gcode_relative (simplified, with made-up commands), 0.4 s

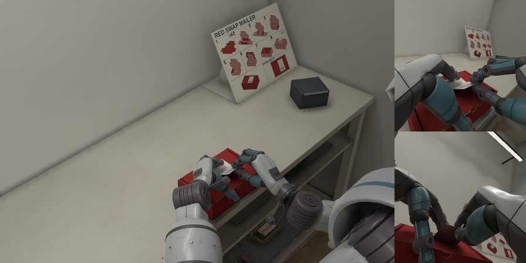R 653 -103 120, 88 -3 -47, 45 -21 87, 0, tips 20 48 153, 29 67 155, 6 66 153. L 671 -65 82, -13 -71 -69, -89 39 -23, 119, tips 21 13 152, 30 -125 155, 9 -131 155. Base. Camera -90 835 1154, 56 -57 -60, -71 -70 0

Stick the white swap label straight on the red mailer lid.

T1 G91 G1 X2.0 Y3.2 Z3.2 A-8.7 B0.3 C4.8 S32.7
T1 M100 (thumb) 0.7 -19.3 -0.8
T1 M100 (index) 1.0 12.1 -0.1
T1 M100 (middle) 0.0 11.4 1.0
T2 G91 G1 X0.0 Y0.0 Z0.0 A0.0 B0.0 C0.0 S118.5
T2 M100 (middle) -3.2 1.3 0.0
